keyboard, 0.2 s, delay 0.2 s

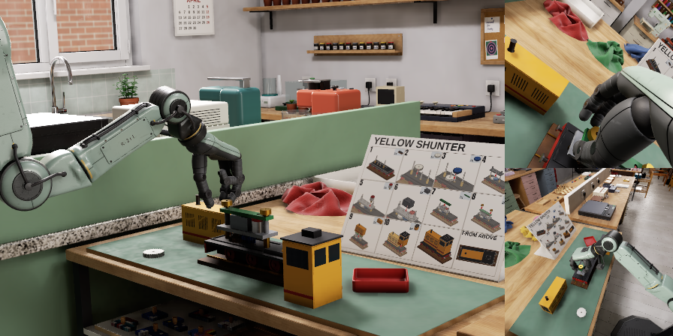R -91 371 1821, 5 100 3, 72 -6 69, 31, tips 19 32 148, 31 81 150, 8 84 151, -13 49 79. Camera 532, -1 17 99, 100 4 0

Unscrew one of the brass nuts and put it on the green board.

> d14 s11 x2
